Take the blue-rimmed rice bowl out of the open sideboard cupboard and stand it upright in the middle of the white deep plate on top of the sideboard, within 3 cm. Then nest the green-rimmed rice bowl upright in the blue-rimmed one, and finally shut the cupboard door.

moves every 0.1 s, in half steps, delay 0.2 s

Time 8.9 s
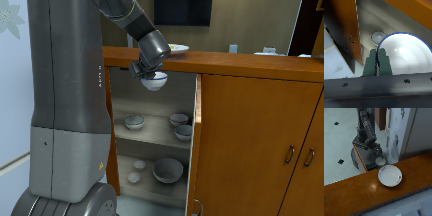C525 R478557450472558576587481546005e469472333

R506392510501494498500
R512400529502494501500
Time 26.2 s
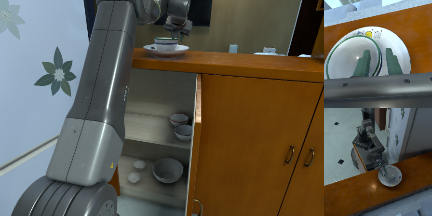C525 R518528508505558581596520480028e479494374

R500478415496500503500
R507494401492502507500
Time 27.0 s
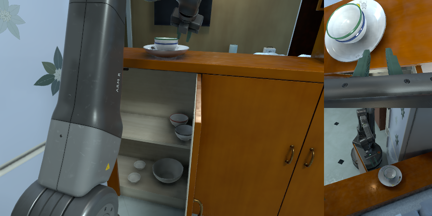C525 R523526473499568574593528475028e478478348

R528540404485506521500
R528538404485508521500
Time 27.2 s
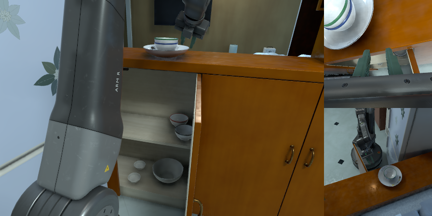C525 R526531462496572569590533471028e479476343

R528538404487508522500
R526540403487510522500
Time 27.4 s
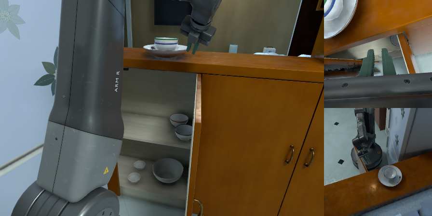C525 R529536452492575565586538467003e480474339

R528540404488510523500
R525540405490510524500
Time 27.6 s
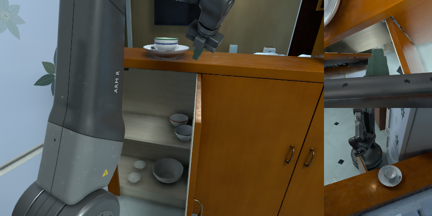C525 R532540441487577562582544462000e481473335

R525540405490512524500
R524538407490514524500
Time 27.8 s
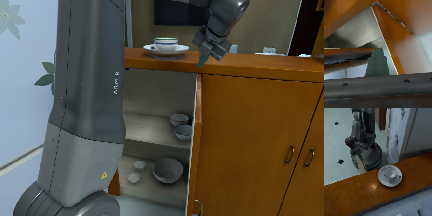C525 R535545431483579559576549457000e482473331

R522540408492514525500
R520542407493514528500
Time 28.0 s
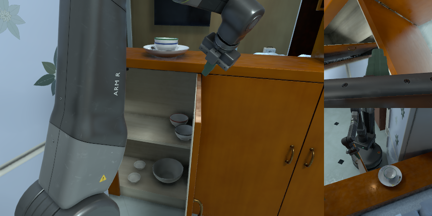C525 R537549420478579558569554452000e483472329

R519544409495516529500
R516544410495518529500
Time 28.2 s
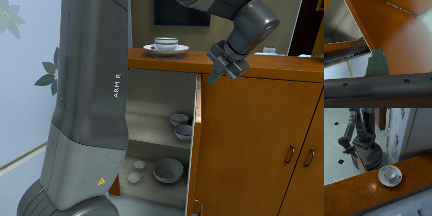C525 R540554410473578557560559447000e485472326

R511546411495518527500
R505548415495518527500
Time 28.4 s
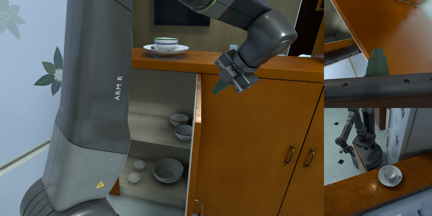C525 R542559400468576557550565442000e488472324

R492548427495514524500
R481548441492510521500
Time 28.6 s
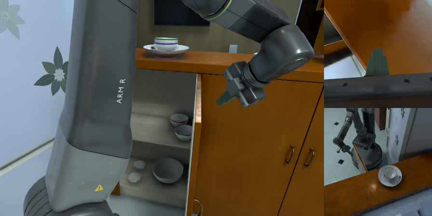C525 R543564390465573559539569438000e490473323

R466548452489508517500
R461546458488506514500
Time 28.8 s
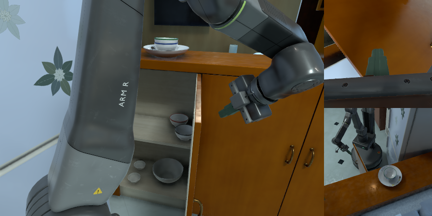C525 R543569381461570560528571435000e493473321

R467534463490504511500
R477520470495504509500
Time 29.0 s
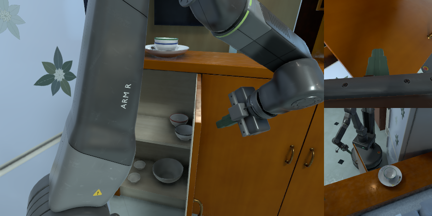C525 R539575376458569559521570432000e495474321

R487508482
R496500496499500502500
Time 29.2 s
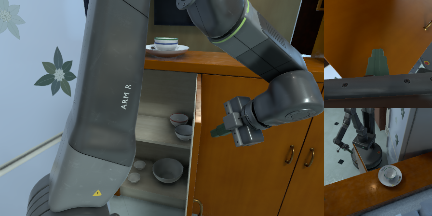C525 R535579372456569557516569429000e495474320

R500498500
hold
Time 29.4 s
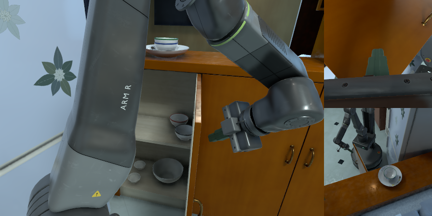C525 R534580370455568557514569429000e496474320

hold
hold
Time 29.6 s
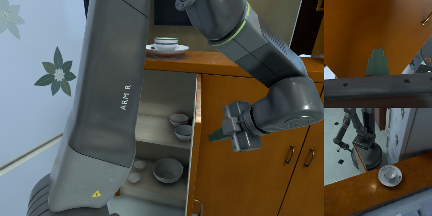C525 R534580370455569557514569428000e496474320

R497500501
R499500502
R499500502
hold
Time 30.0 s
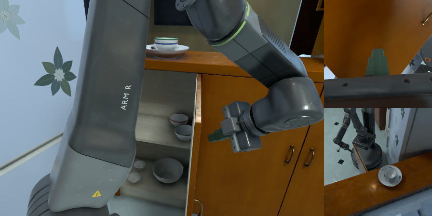C525 R534580370455569557514568428000e496474320

hold
hold
R477500502500498500500
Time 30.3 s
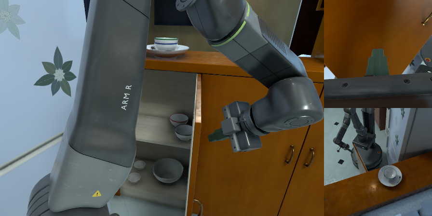C525 R534580370455569557514568428000e496474320

R452500507499494502500
R430498514501492498500
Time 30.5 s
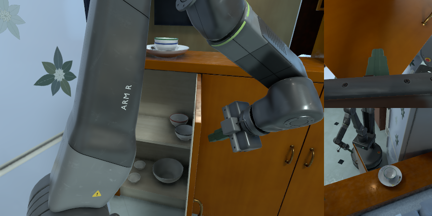C525 R533580370455569557514568428000e496474320

R415498518504492496500
R405498524507490495500
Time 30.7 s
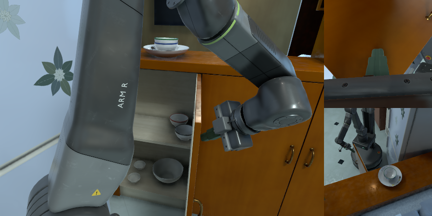C525 R527581371453569555516568429000e493473320

R405498528508488493500
R407498534508486493500
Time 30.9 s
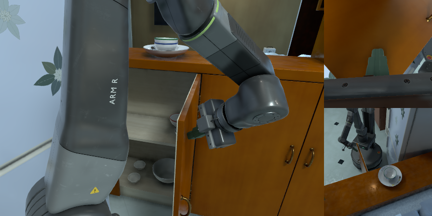C525 R517580374453568555519569431000e487471319

R410498537508482493500
R413500544511480492500
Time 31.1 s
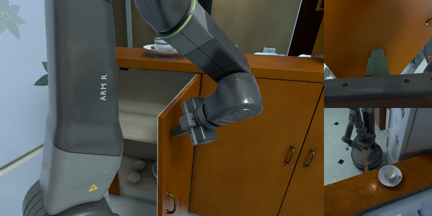C525 R507580378452568555525571434000e481470318

R415500549511480492500
R418498553511478492500
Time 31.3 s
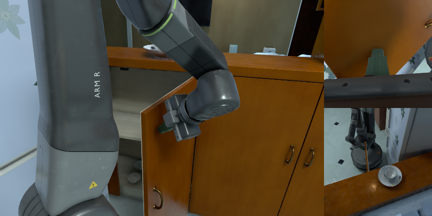C525 R495580384450568554533572440000e475469317

R420498556513478493500
R426498563513480493500
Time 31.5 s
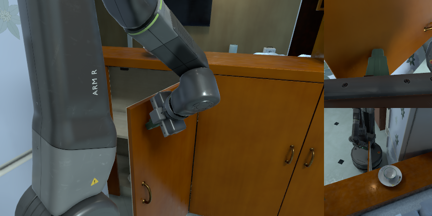C525 R488581388448568552539573444000e473469317

R428498567514482494500
R433500571514484494500
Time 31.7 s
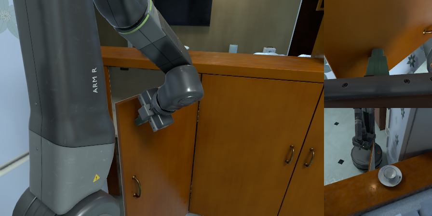C525 R479580395446567551545574451000e472469318

R438500574514486494500
R442498580514490494500
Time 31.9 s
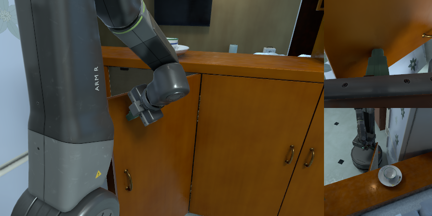C525 R471580402444566551550575458000e471469321

R447498583514492494500
R452498586516494495500
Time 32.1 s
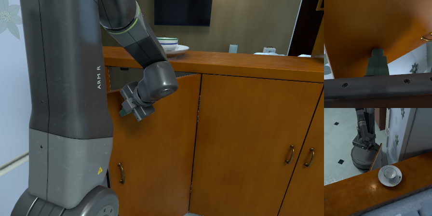C525 R463580413444565552555576465000e470470328

R456498588516496495500
R461498590516500495500
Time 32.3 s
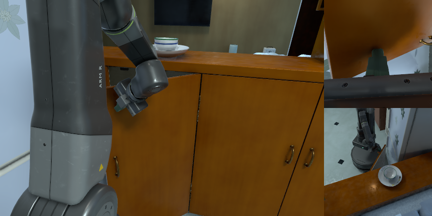C525 R458580420444563553557576470000e470471331

R468498591515502496500
R474500588515504496500
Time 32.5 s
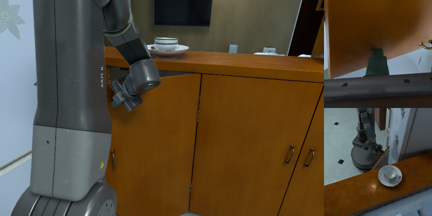C525 R454580430444562556560576475000e469473336

R480500584513504496500
R485498580513506497500
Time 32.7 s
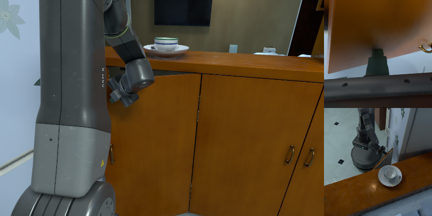C525 R450580440446559559560577479000e468475343

R489496575513506497500
R494498571513506497500
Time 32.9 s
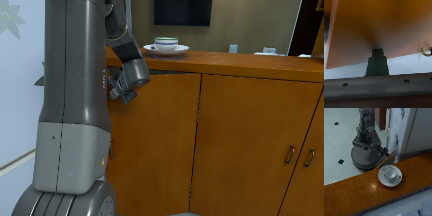C525 R448581450448557563561577481000e468477348

R495498567510508498500
R497498563510508498500
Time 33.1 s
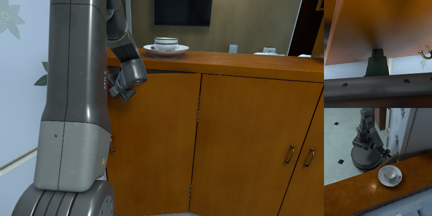C525 R447580458450555567562577483000e467479353

R499498560510506498500
R501498556510506498500
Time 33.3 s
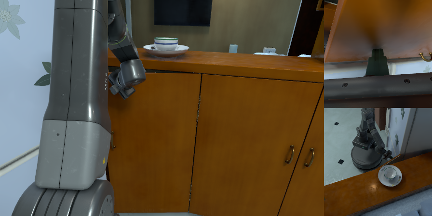C525 R446581466452553570562577484000e466481358

R503498553510508498500
R505498547508508497500
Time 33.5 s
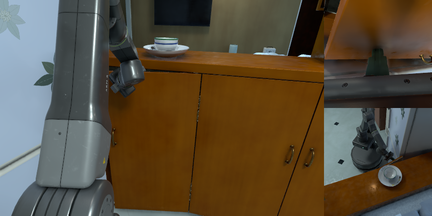C525 R446581474455550574562577486000e466485363

R505498543508508497500
R505498538507506499500
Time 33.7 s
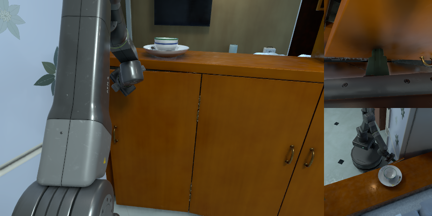C525 R447581478457549576563577486000e466486365

R507498535504506500500
R507498530504506500500
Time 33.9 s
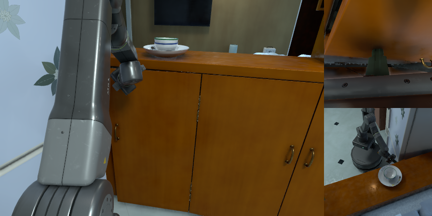C525 R447581483459547578563577487000e466488368

R506498523505504498500
R503498513
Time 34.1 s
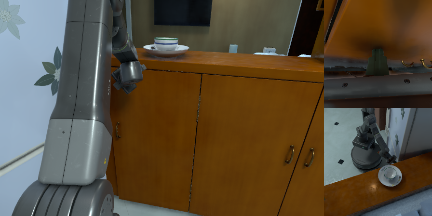C525 R448581487461546580563577486000e466489370

hold
hold
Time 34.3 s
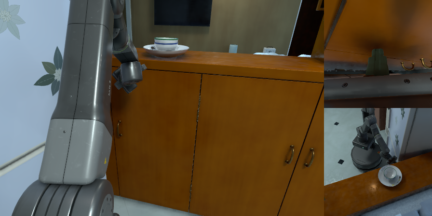C525 R449581490462545581563577487000e466491372

hold
hold
hold
